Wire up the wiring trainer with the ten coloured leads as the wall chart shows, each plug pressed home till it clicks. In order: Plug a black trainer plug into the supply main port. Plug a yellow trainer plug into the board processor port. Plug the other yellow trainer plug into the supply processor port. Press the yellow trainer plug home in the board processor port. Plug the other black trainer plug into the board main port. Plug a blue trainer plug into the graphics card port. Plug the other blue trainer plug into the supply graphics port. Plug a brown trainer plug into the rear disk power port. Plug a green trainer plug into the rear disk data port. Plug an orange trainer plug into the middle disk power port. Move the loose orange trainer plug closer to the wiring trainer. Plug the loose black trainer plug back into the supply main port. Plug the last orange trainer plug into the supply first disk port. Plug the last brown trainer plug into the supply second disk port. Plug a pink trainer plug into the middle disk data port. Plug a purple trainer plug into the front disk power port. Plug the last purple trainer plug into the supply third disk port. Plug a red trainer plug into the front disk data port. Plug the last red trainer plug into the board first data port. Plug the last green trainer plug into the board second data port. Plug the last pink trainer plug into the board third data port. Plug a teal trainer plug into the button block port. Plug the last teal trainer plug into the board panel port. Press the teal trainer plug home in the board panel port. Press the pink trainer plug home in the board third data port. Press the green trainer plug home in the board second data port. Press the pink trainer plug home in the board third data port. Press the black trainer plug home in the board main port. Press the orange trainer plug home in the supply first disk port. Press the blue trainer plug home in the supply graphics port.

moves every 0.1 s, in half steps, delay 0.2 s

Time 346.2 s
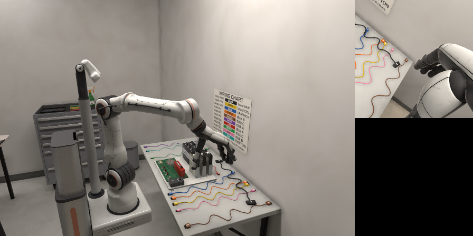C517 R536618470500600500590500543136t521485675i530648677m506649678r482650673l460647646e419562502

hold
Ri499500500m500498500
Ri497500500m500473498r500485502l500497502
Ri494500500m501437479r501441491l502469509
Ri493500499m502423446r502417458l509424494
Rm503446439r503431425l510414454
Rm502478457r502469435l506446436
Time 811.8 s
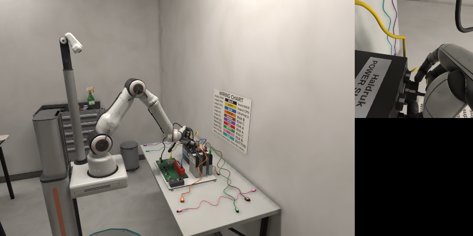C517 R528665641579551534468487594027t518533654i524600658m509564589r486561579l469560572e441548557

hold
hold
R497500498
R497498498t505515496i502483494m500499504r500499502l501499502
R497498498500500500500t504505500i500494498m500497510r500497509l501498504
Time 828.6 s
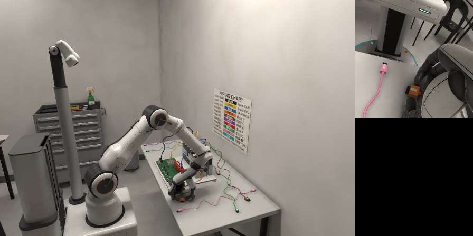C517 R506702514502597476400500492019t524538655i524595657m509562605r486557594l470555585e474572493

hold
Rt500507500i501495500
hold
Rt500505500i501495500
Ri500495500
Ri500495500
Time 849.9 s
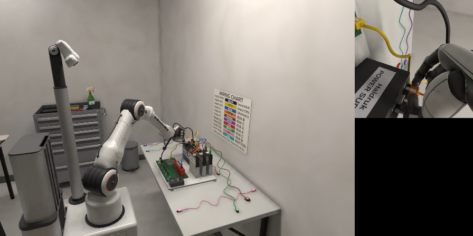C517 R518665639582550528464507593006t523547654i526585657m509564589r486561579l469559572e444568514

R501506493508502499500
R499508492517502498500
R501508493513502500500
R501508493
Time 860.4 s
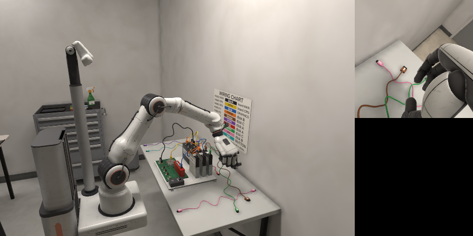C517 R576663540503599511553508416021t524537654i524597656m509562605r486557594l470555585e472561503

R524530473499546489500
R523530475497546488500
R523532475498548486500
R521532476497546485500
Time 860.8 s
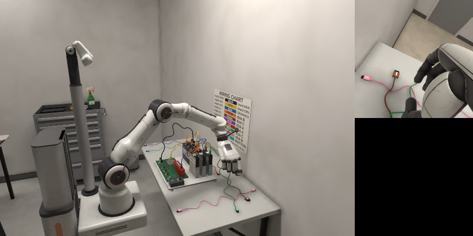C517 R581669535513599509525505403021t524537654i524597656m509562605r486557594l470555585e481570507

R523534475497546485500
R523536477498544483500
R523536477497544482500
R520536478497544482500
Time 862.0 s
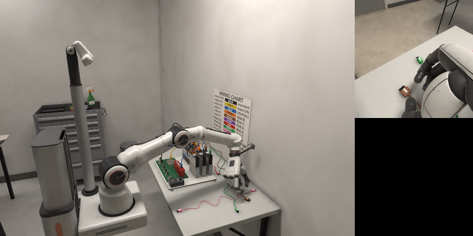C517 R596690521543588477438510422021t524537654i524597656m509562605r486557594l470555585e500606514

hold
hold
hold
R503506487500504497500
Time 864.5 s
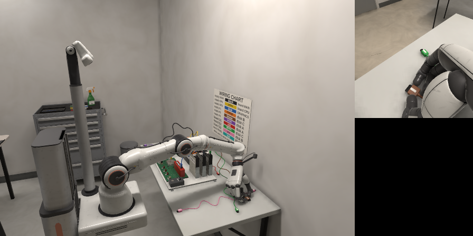C517 R599702516544586473432512428010t524543655i525588657m509561605r486557594l470555585e504617513

Rt501509496i502491495m500500496r500500496l500501497
Rt502515492i503485491m500500495l501500496
Rt502516493i503485492m500500495r500500496l501501496
Rt501513495i502487494m500500495r500500496l501501496
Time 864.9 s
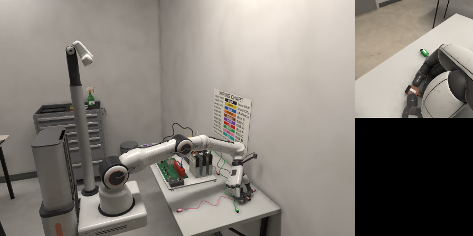C517 R599702516544586473432512428006t525546654i526585656m509562604r486557592l470556584e504617513

Rt500508497i501491496m500500496r500500496
R498500499t500507498i501492497m500500496r500501496l501501497
Rm500500496r499501496l500501497
Rt501508497m500500496r499501496l500501497
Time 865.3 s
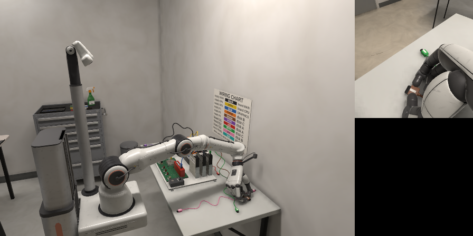C517 R599702516544586473432512428006t525546654i525585656m509562597r486557587l470557578e504617513

Rt501510496i502490495m500500496r499501496l500501497
Rt501512495i502488494m500501497l500501497
R498498499t501514494i502485492m500501497r500502498
R500494500501500498500t501516493i502484491m500502498r500502498
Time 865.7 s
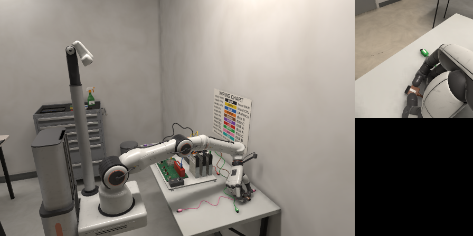C517 R599702516544586473432512428006t525546654i526585657m509562592r486558582l469558575e504617513

R500488503t501517493i503483491
R500484503501498498500t501513494i502487493m500501499r499502498l500501499
R500486503t501508497i502491496m500501498
R499486504501500498500t501507497i502492496m500500499
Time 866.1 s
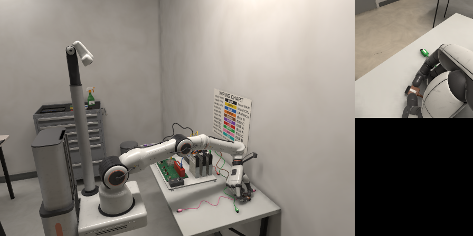C517 R600701516544586473432513428007t524546654i525585657m509564589r486560580l469559573e504616513

R499482507500500497500
R501476511501498496500m500500501
R501466518502496497500
R499450527504492498500
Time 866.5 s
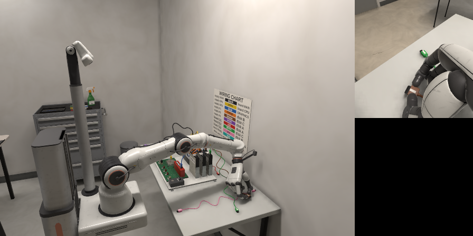C517 R600698518545585474432514428007t525546655i526585657m509564588r485561579l468560572e503614513

R497436539507484501500
R494424549509474505500t501509496i501491495
R492420555511466509500t501508497i501492496
R489424555511462512500t501510496i501490495
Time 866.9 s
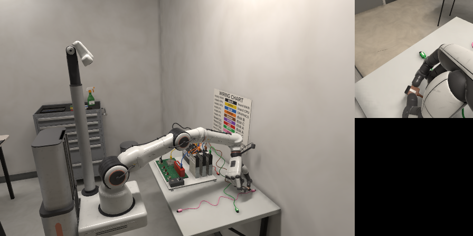C517 R600688524548585480438517424007t525546655i526585657m509564589r485561579l468560572e500607514

R489434550513460513500t501512495i502488494
R488440547513456513500t502514494i503487493
R487442546511454512500t502516493i503485492
R485444544510454510500t502517492i503483491
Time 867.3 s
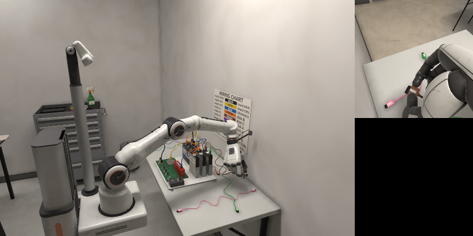C517 R598675536545589497456519412007t525546655i525585656m509564589r485561579l468560572e494592514

R484448543510454510500
R484450543508454509500
R484452543508454506500
R482454542508454506500
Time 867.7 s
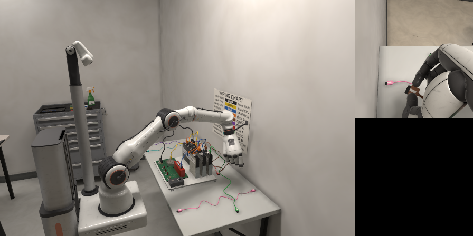C517 R594662549533592520491524403007t525546655i525585656m509564589r485561579l468560572e487580512

R482458539508454506500
R482460539508452503500
R479462539506452502500
R479462539506452499500
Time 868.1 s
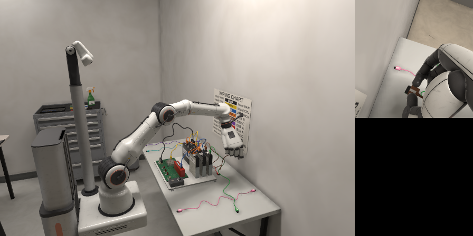C517 R590652559518593533523529407007t525546655i525585656m509564589r485561579l468560572e482572509

R479464539504452498500
R477466535504454498500
R477468535504452495500
R477470535502454494500
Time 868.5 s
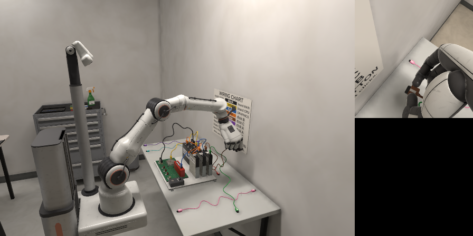C517 R586646568506592540551531420007t525546655i525585656m509564589r485561579l468560572e476566506

R476472537502454494500
R476472537502452491500
R473476534500452490500
R471476536502454488500
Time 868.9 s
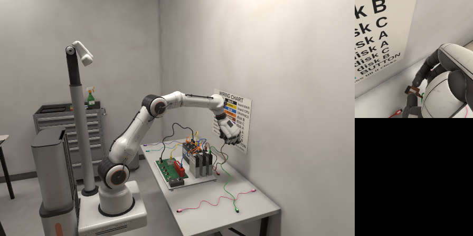C517 R579639577493591540579530447007t525546655i525585656m509564589r485561579l468560572e472561504

R479484527502466491500
R490490510501484496500
hold
Rt502515493i503485492
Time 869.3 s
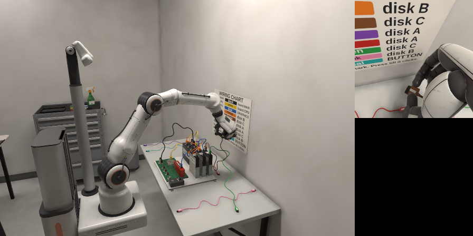C517 R574635584487592536594523473007t525546655i525585656m509564589r485561579l468560572e468558502

Rt501511495i502489494m500500499
Rt501507497i502493496
hold
R495496503501494498500m500500501
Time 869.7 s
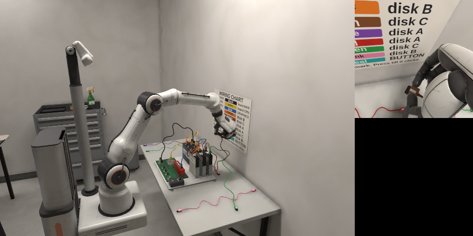C517 R573635585487592536595523477007t525546655i525585656m509564588r485561579l468560572e467558502

R484490518499476492500i501493497
R472484529498460486500t501508497i501492497
R468482534498454483500t501510496i501490495
R468484534497456482500t501512495i501488494
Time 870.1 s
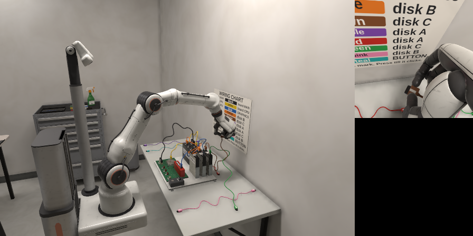C517 R572634587486593535597520484007t525546655i526585656m509564589r485561579l468560572e467557502

R467486532496456479500t502514494i502487493r500500501
R465488531496456479500t502516493i503485492
R465490531496458479500t502517492i503484491
R464494530497460478500
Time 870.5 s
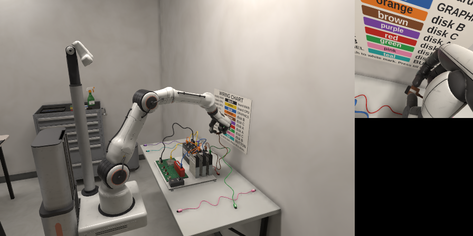C517 R566631594489596527598507517007t525546655i525585657m509564589r485561579l468560572e462554500

R462496531496460476500
R462496529494460475500
R459498529496460473500
R459500526496462473500
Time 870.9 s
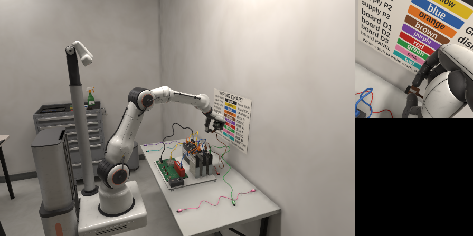C517 R559630601498598520588492547007t525546655i525585656m509564589r485561580l468560572e458552499

R459504526494464472500
R458506528492464471500
R456508526492466468500
R454510525492466468500
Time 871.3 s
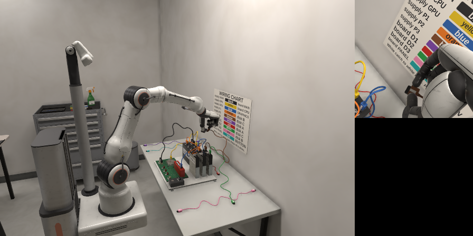C517 R551630607514598517567478571007t525546655i525585656m509564589r485561580l468560572e453550498

R453514524491466467500
R454518522489468468500
R453520524488470467500
R454520522487472464500
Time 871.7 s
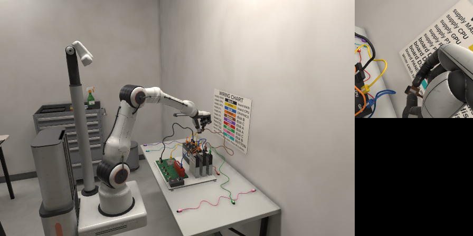C517 R543633613534593516540471587007t525546655i525585656m509564589r485561580l468560572e449548497

R450526521486472463500
R450530521485472465500
R447536522481472462500
R448540520480474458500t502516493i503485492r500500499
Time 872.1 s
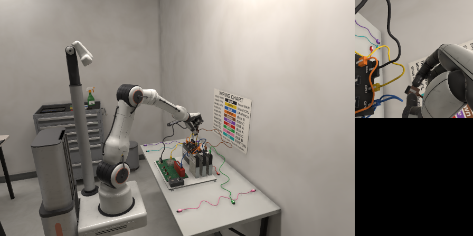C517 R534638618554582516512473596007t525546655i525585656m509564589r485561580l468560572e446548498

R454544517478476460500
R459550516477478461500t501511495i502489494m500500499r500501499
R466556514476480463500t501508496i502492496
R474556513478482467500t501507497
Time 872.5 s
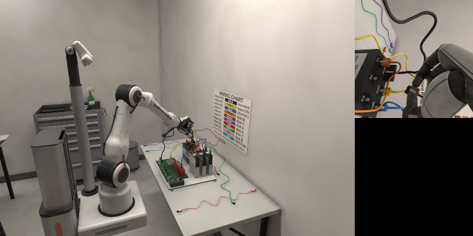C517 R526645622572568518489486598007t525546655i525585657m509564589r486561579l468560572e444549502

R487546510483488476500t501509496i502491496
R495534506490494487500
R502522504495496493500t501507497i501493496m500500501
R504512501497498498500
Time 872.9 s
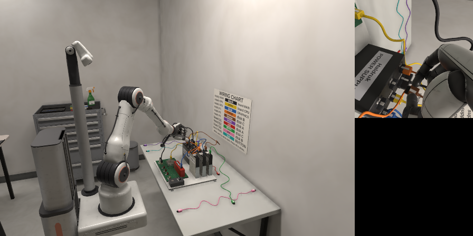C517 R520656626585550518475507597007t525546655i526585657m509564588r486562579l468560572e444552510

R506506499
hold
R500500497500500500500
R500498497
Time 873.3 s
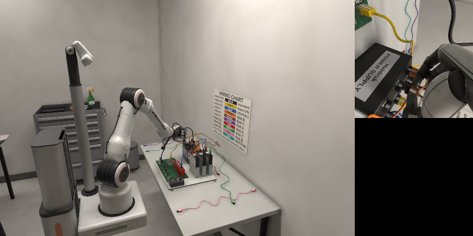C517 R521660627587546518474513596007t525546655i526584656m509564589r486562579l468560572e445554513

hold
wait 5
R501498496505502494500
R501502496510502487500
R497506495516500482500t501509496i501492496
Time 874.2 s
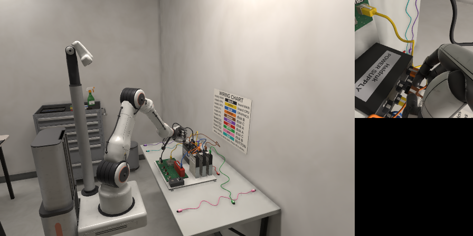C517 R521661627587546518473513596007t525546655i526584656m509564589r486562579l468560572e445554513

R497508495520500478500t501510496i501490496
R497510495524502473500t501512495i501489495
R495510496525502471500t501514494i502487494
R495508496516500480500t502516493i503485492
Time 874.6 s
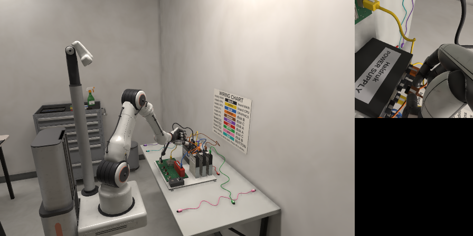C517 R521661626592532522476503597007t525546655i525585657m509564589r486562579l468560572e446556516

R498506499t502517492i503484491
R500502500
R501504498
R501506498t501513494i502487493
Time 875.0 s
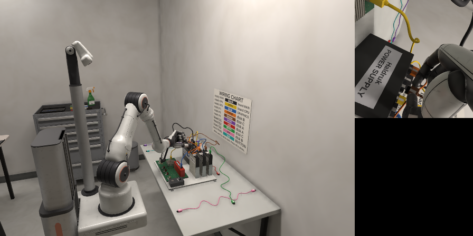C517 R521662626595519525476496597007t525546655i525584657m509564589r486562579l468560572e448561523

R501504498t501509496i502492496m500500499
Rt501507497i502493497
Rt501508496i501492496
Rt501510496i501490495m500500501
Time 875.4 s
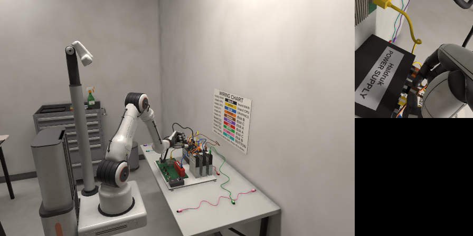C517 R521663626595519525476496597007t525546655i525584657m509564588r486562579l468560572e448562524

Rt502512495i502489494
Rt501510496i502490495
Rt501512495i502489494
Rt501514494i502487493
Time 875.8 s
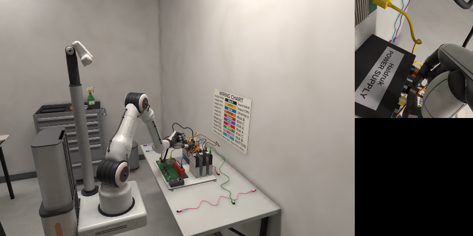C517 R521663626595519525476496597007t525546655i525584656m509564589r486562579l468560572e448562524

Rt501513494i502488494m500500499
R501496498499496502500t501508497i501493497m500500498r500501499l500500499
R498494499499494502500m500500499r500500499
R498496499499494502500i501492496l501500500
Ri501493497m500500501
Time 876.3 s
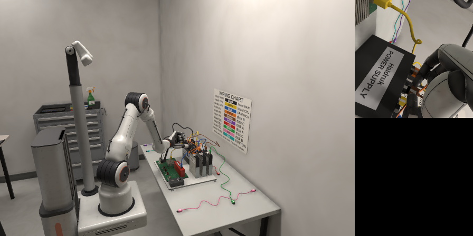C517 R521663627595520526474497597007t525546655i525584656m509564588r486562578l468560571e448562523

R501500498r499500501
hold
R498502499
R498502499
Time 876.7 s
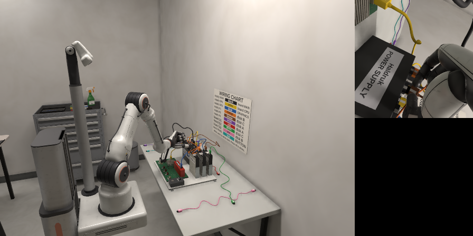C517 R521663627594520528472497596007t525546655i525584657m509564588r485562579l469560571e448561523

Ri501492496l501499501
Rt502510495i502490495
Rt502512495i502489494
Rt502514494i502487493
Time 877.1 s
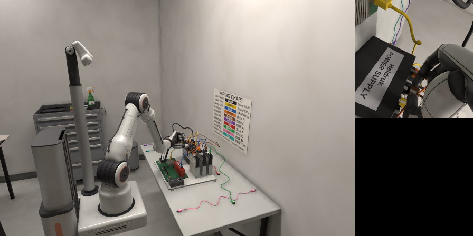C517 R521663627594520528472497596007t524546655i525584657m509564588r485562579l469560572e449562523

Rt502517493i503485492
R501500498501506498500t502518492i503484491
R500500500501510496500
R498500499501510496500
R500500500500510497500
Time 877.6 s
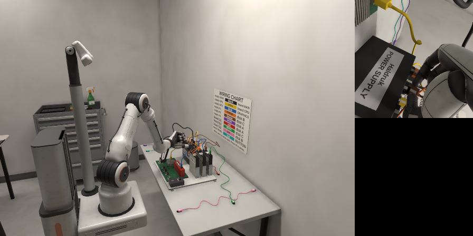C517 R521663627594520526474497596007t524546655i525584656m509564588r485562579l469559572e448562523

R501502498
R501502498497502500500
R503504500493500502500
R503504500493500502500
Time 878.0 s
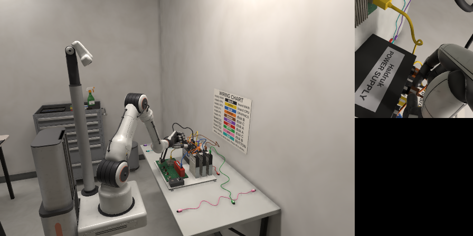C517 R521663627596518521479497598007t524546655i525584656m509564588r485562579l469559572e447563526

R502504497496500502500
R502504497
hold
hold
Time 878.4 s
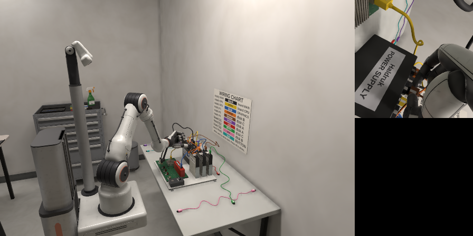C517 R521664627596519521479500598007t524546655i525584656m509564588r485562579l469559572e447562525

R502504497499496502500
R504504495499490504500
R504504495498488509500
R504506495496488512500
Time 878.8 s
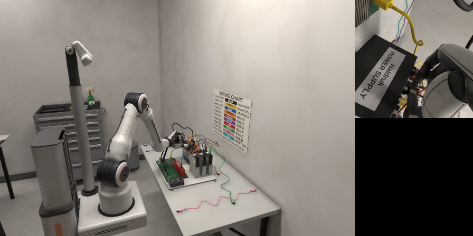C517 R521664627596519521478501598007t523546655i525584656m509564588r485562579l469559572e447562524

R504508498493488512500t505517491
R504510498493490512500
R502510497493492512500
R502512497494494511500
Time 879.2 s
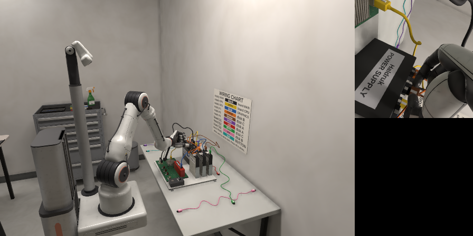C517 R521664627592526530469501595007t522546654i525584657m509564588r485562579l469559572e449559520

R501510496
hold
hold
R500508497499500502500
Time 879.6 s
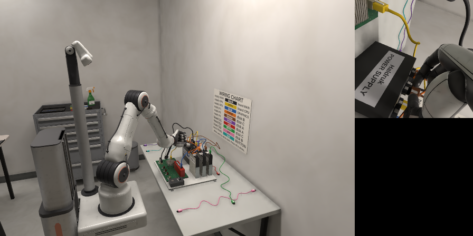C517 R522664628589533532465503594007t523546654i525584656m509564588r485562579l469559572e449558517

hold
hold
R500502497500500500500
R501494496
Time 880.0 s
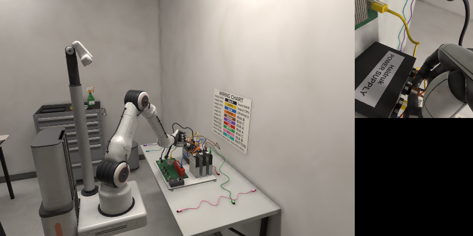C517 R522664628588533532465503594007t523546654i525584656m509564588r485562579l469559572e449558517

R502488491500502500500
R504484485500504500500t504516494i503486493
R506484474499508502500t502511496i502490495m500500499r500500499l500501499
R510486465496512505500t501508497i501493497
